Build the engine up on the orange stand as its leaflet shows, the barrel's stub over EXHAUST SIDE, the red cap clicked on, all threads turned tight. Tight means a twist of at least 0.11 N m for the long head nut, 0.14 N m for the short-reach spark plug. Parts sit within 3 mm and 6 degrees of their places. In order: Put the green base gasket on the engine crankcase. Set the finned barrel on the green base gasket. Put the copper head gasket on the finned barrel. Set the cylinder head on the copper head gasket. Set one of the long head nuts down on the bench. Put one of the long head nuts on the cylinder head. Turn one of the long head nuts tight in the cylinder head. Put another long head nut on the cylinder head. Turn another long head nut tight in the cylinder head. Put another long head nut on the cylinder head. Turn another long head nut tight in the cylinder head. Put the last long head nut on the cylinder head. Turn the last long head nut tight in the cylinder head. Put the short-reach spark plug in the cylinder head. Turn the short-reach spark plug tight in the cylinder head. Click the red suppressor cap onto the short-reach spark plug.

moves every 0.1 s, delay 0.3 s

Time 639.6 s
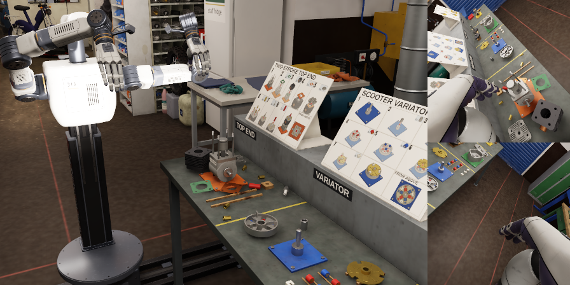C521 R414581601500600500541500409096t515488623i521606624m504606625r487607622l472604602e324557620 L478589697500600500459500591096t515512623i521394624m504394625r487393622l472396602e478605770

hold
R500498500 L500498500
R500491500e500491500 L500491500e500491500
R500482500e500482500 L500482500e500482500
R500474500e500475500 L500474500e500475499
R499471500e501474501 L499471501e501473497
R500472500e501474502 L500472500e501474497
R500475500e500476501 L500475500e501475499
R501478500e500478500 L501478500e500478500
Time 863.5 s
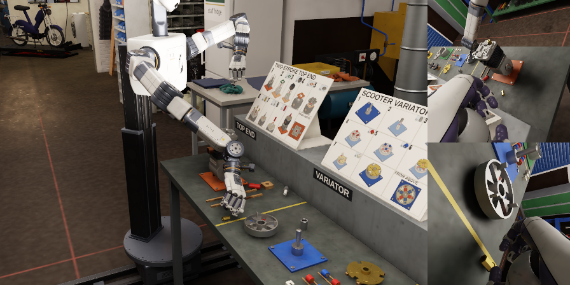C521 R508687568456587476548500412014t518527606i517567607m506544574r490540566l479539560e454599629 L523615740500600500524500597015t517474606i517432607m506457574r490460566l478460559e535555844

hold
hold
R499505501497495505500
R499509500494489509500
R498512500493486511500
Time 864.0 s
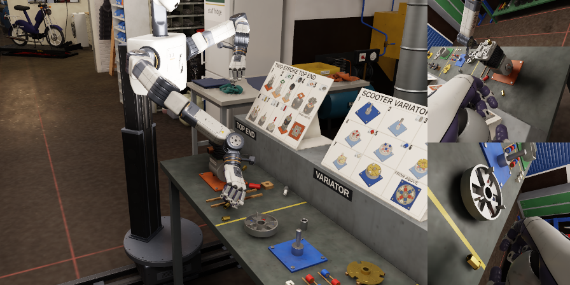C521 R508681568456587476548500412014t518527606i517567607m506544574r490540566l479539560e451595627 L523615740500600500524500597015t517474606i517432607m506457574r490460566l478460559e535555844

R499511500493488509500e500511502
R498508500496492506500e498510500
R499504500498497503500
hold
hold
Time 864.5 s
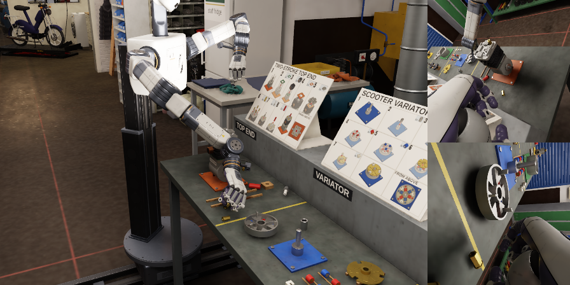C521 R508685567451578462560500420014t518527606i517567607m506544574r490540566l479539560e453598628 L523615740500600500524500597015t517474606i517432607m506457574r490460566l478460559e535555844

hold
R500509500
R500518500
R500522500
R500519500
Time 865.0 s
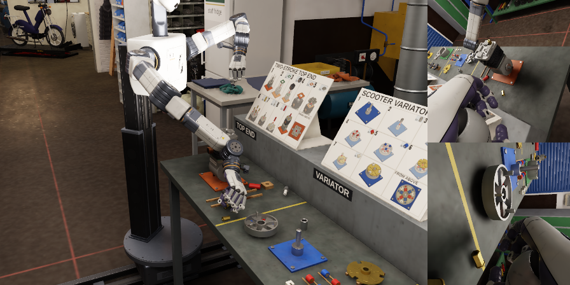C521 R507685567450576460563500422014t518527606i517567607m506544574r490540566l479539560e452599628 L523615740500600500524500597015t517474606i517432607m506457574r490460566l478460559e535555844

R500516500
R500513500
R500507500
R500503500
Ri500500501
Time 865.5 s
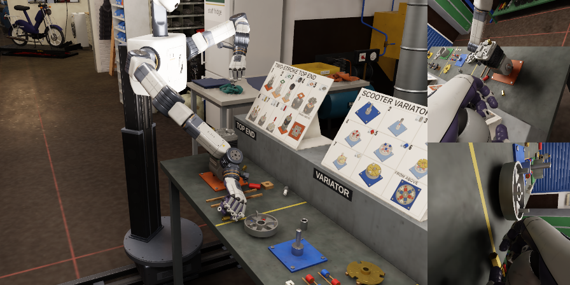C521 R507694567449576460562500422014t518527606i517567607m506544574r490540566l479539560e455606632 L523615740500600500524500597015t517474606i517432607m506457574r490460566l478460559e535555844

Rt500504501i500496501
hold
Rt500504500i500495500
Rt501503500i501495500
Ri501495500
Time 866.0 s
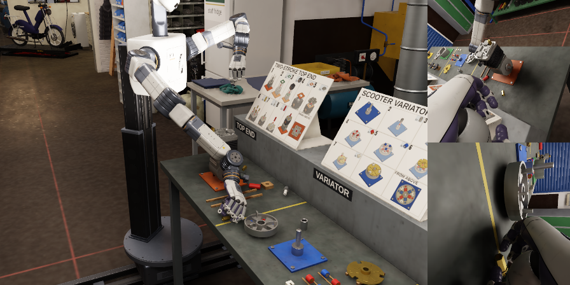C521 R507695567450576460562500422012t517528606i517566608m506544574r490540566l479539560e456607633 L523615740500600500524500597015t517474606i517432607m506457574r490460566l478460559e535555844

Ri501495500
Rt500497500i500495500
Rt500498500i500499500
Rt500502499i500498499m500500499r500500499l500500499
Ri501498498m500500497r500500497l500500497
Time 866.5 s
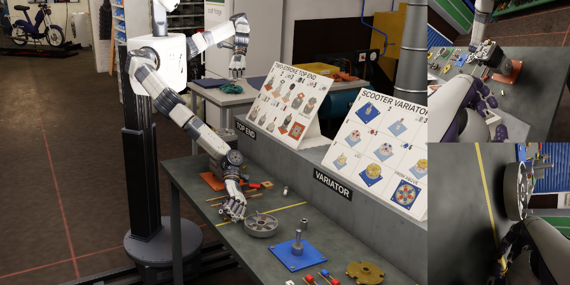C521 R507695567450576459562500422005t518532607i518560608m506544574r490540566l479539560e456607632 L523615740500600500524500597015t517474606i517432607m506457574r490460566l478460559e535555844

Rt501504498i501497498
Rt501503499i501496499m500500497r500500497
Rm500500497r500500497l501500498
Rm500500497l501500498
Ri500497499m500500497r500500497l500500498
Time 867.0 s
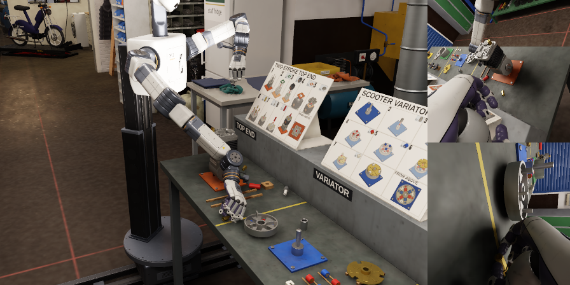C521 R507696567450576460562500422004t517533606i519559607m506544571r490540563l479539557e456607632 L523615740500600500524500597015t517474606i517432607m506457574r490460566l478460559e535555844

Rm500500497l500500498
R500499500
R500495500m500501498r499501498l500501498
R500490500
R500486500t500501499i500498499r499502500
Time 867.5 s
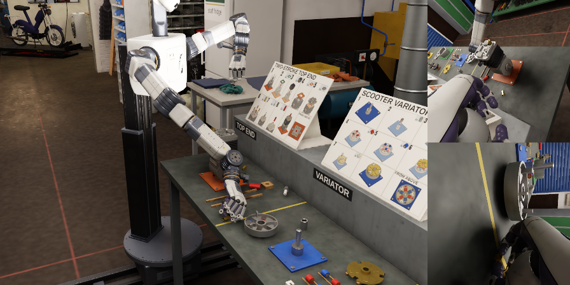C521 R507695567450576460562500422003t517533606i518559607m506544567r491540559l479539554e456607632 L523615740500600500524500597015t517474606i517432607m506457574r490460566l478460559e535555844

R499482500i500498500m500500501r500501501l500500501
R500477500m500499502r500501502e493482492
R500480499e494482494
R501488500
hold
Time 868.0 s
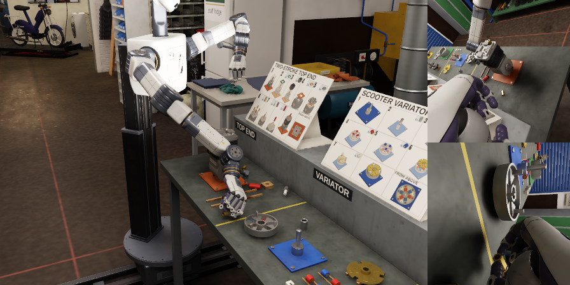C521 R507690567450576460563500422004t518533606i518559608m506544566r490542559l478540553e454604630 L523615740500600500524500597015t517474606i517432607m506457574r490460566l478460559e535555844

hold
hold
R499490508504497495500
R498478517508493489500
R497463527513490483500
R496457534516488481500
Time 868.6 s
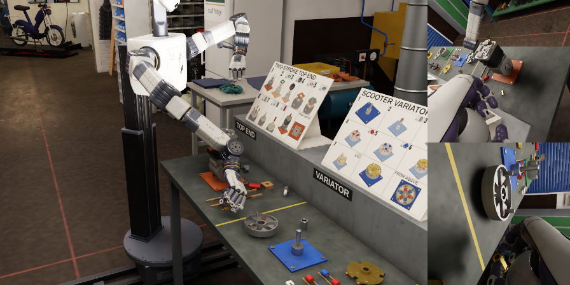C521 R507685567450576460562500422003t518533606i518559608m506544567r490542560l478540554e452599628 L523615740500600500524500597015t517474606i517432607m506457574r490460566l478460559e535555844

R496453537519487480500t499501499i500497498m500500501r500499500l501500501
R496453537520486480500t499503499i501495498l501500500
R498453537522486481500m500501499r500500499e439483496
R498454536523485482500l500501499e448486501 Le500499500
R498455536523485483500t501504498m500501498r500501498l500501499
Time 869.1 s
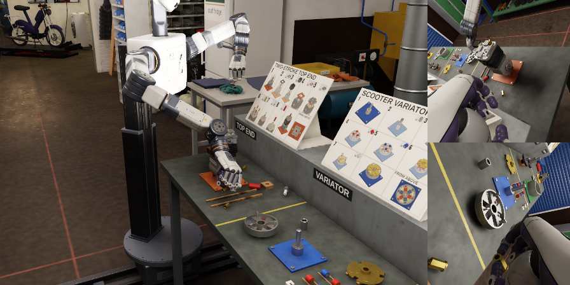C521 R507670580476593471574498433003t518533606i518559608m506544567r490542560l478540554e427586619 L523615740500600500524500597015t517474606i517432607m506457574r490460566l478460559e535555844

R498456536524485484500m500500498l500501499
R499455537525485485500l500500499
R501457537526485485500
R503463540528484486500
R506471544529483487500
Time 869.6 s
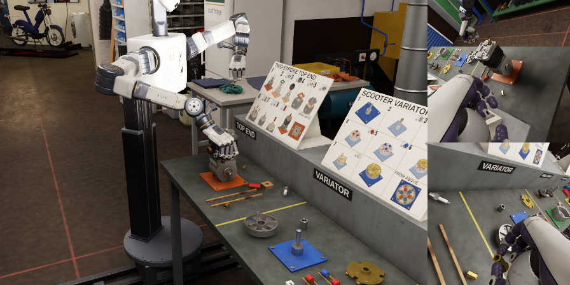C521 R507649599508600505587495451003t517533607i519558608m506545566r490542558l478541553e403581619 L523615740500600500524500597015t517474606i517432607m506457574r490460566l478460559e535555844

R511483548530482488500
R515494552531482489500
R519506552530482491500
R520512549528484493500
R517513542524487495500
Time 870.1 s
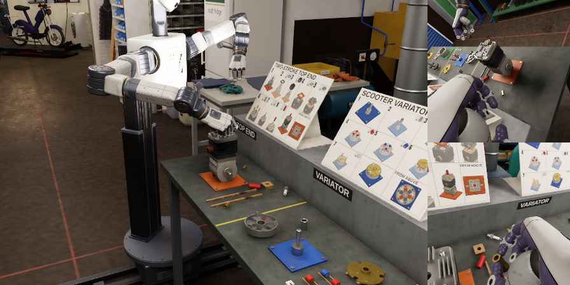C521 R509633620521584551596492473003t517533606i519558608m506544565r490542558l478541552e397582620 L523615740500600500524500597015t517474606i517432607m506457574r490460566l478460559e535555844

R513511533518490497500e525525500
R507506518510494498500t500503498e514518501
R502503508t500502499i500498499m500500501e506512501
R499499501501500500500m500500502r500500501l501500501
Rr500499502l501499502
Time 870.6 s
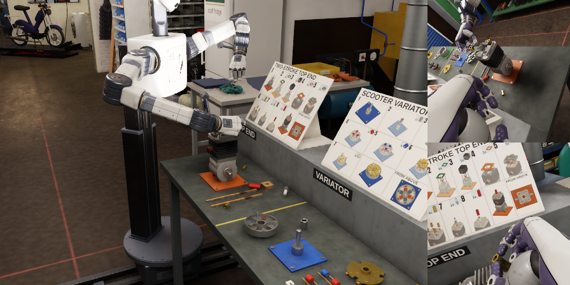C521 R517636643512553584599489493003t518533606i519558608m506544565r490542558l478541552e411591619 L523615740500600500524500597015t517474606i517432607m506457574r490460566l478460559e535555844

Rm500500502
hold
R500501499502500500500
R500501499506500499500
R500501499509500499500
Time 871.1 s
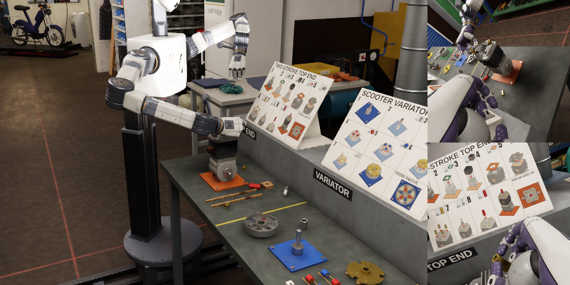C521 R518636645510550586599489495003t518534606i518558608m506544567r490541560l479540554e413594619 L523615740500600500524500597015t517474606i517432607m506457574r490460566l478460559e535555844

R500501499510500498500
R499501499508500499500
hold
hold
hold
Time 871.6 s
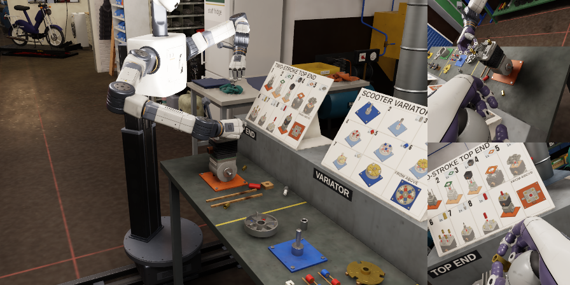C521 R518636645511541591599488494003t518534606i518558608m506544567r490541560l479540554e413599620 L523615740500600500524500597015t517474606i517432607m506457574r490460566l478460559e535555844

R500500500505500501500
R500500500510500502500
R500502499516500504500
R500501499518500505500
R500501499517500504500
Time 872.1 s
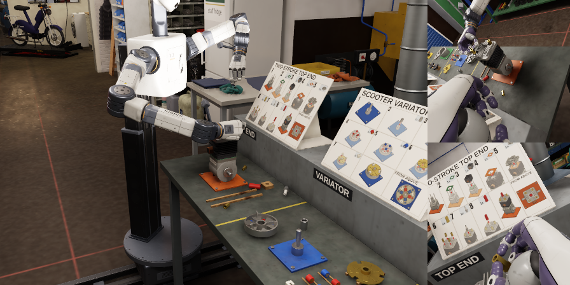C521 R518636645511536593599488493003t518534606i518558608m506544567r490541560l479540554e413602621 L523615740500600500524500597015t517474606i517432607m506457574r490460566l478460559e535555844

R500500500513500503500
R500500500508500502500
hold
hold
hold
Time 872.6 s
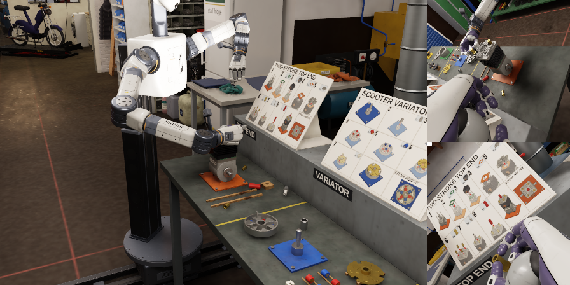C521 R517635645509512599600496491003t517534606i518558608m506544567r490541560l479540554e414613624 L523615740500600500524500597015t517474606i517432607m506457574r490460566l478460559e535555844

R500504500e501507503
R501507500501500501500e501510504
R500508500e501512505
R500506500
R500505500
